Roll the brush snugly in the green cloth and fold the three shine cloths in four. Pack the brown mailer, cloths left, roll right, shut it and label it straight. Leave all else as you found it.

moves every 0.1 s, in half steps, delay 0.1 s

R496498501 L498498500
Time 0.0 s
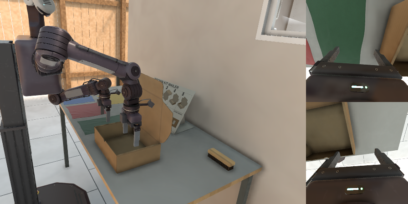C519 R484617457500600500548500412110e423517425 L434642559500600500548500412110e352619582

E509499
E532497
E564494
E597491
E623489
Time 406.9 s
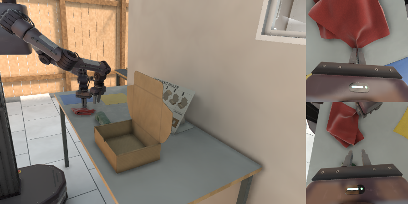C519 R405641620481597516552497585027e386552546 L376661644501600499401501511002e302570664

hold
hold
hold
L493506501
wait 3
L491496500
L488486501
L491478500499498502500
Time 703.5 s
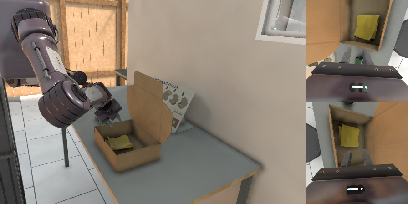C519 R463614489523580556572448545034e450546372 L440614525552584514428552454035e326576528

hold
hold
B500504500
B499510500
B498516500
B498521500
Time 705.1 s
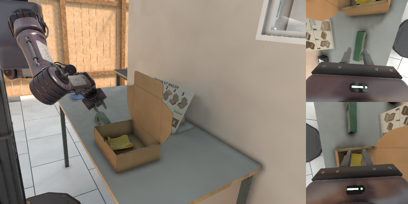C519 R434614531523580556572448546034e421547414 L411614567552584514428552454035e297576569

B494563500
B493565500
B493567501
B493568501
B493569500
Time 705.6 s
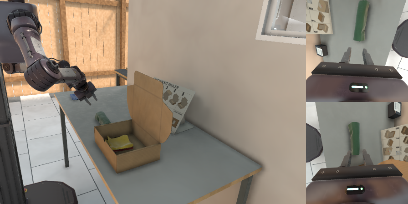C519 R413614561523580556572448546034e401546444 L391614597552584514428552454035e276576599

B493570500
B493570500
B493570500
B493569500
B493568501
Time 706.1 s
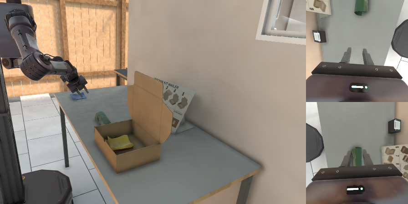C519 R391614593523580556572448546034e379546476 L368614629552584514428552454035e254576632

B493567501
B493566500
B494563500
B494560500
B494558500
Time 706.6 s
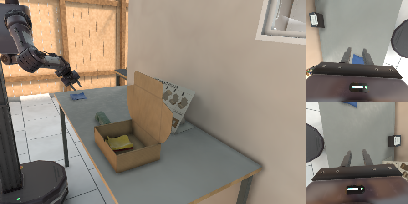C519 R371614623523580556572448546034e359546506 L348614659552584514428552454035e234576661

B494555500
B495552501
B495547501
B496543500
B496539500
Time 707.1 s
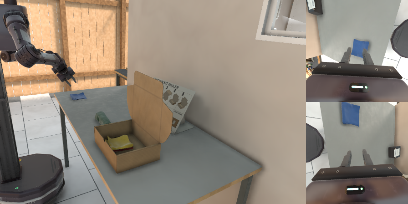C519 R355614646523580555572448546034e343546529 L332614682552584514428552454035e218576684

B496535500
B497531500
B498526500
B498521500
B498515500
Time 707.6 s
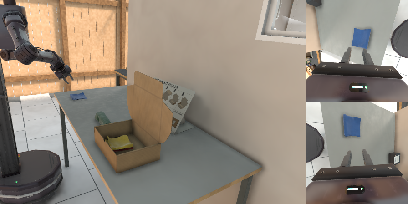C519 R346614660523580555572448546034e334546543 L323614695552584514428552454035e209576697

B499510500
B499505500
hold
hold
hold
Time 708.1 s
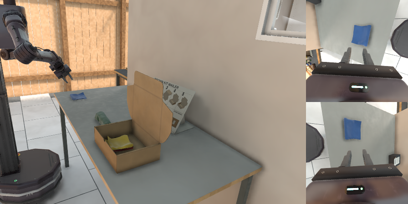C519 R344614661523580556572448546034e332546545 L321614697552584514428552454035e207576699

hold
hold
hold
hold
hold
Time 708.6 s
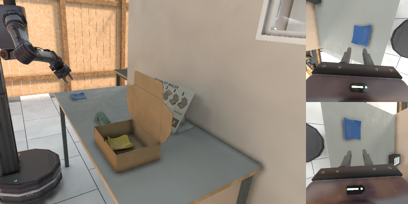C519 R344614661523580556572448546034e332546545 L321614697552584514428552454035e207576699

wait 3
R500506509498506504503 L496502507
R500512516497514510500 L495504513
R501516519496518511500 L495506518
R503516520496518511504 L495506518
R503518520495518513500 L495508518
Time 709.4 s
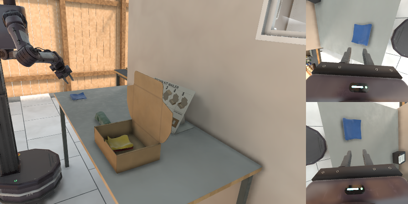C519 R345617664523583552580454539034e332553551 L321615700552584514428552454035e204575696

R502520522495520513505 L496506520
R501520523495522513500 L496508520
R501520523494522515500 L496508520
R501522523493522517500 L495508522
R502522526493524517503 L495508522
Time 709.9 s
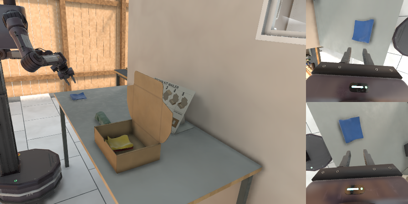C519 R346623671520588543591467524039e331564563 L320618706552584514428552454035e202573690

R502522526493526517500 L495510522
R502522526493526517500 L496510523
R500522525493526517500 L497508521
R500522525492528518500 L497508521
R499522527492528518500 L496510523
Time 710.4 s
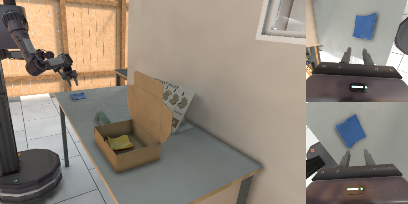C519 R347630678514593533599484502042e326573580 L320620712552584514428552454035e203573684

R497520526493526517503 L497510521
R497512514496516511500 Le500502521
L499500502e488502559
Le487498577
Le491496579
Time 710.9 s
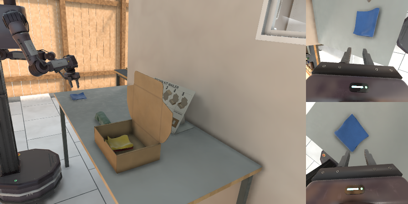C519 R347633682509596527599495487045e324575588 L320622716552584514428552454035e201573693

Le493492579
Le499490577
Le501486576
Le507484575
Le511480572
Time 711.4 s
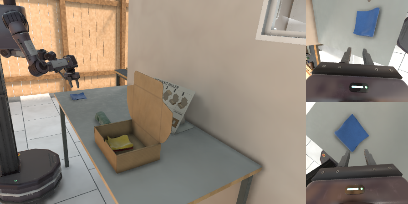C519 R346633682509596527599495487045e324575588 L320622716552584514428552454035e201569715

Le513478571
R497506505498508504500 L498502504e512484548
R499514515496522511500 L499506513e506498515
R498518524494530515500 L502508517496502503500e507508492
R497518526491532511500 L501510519493504505500e513514484
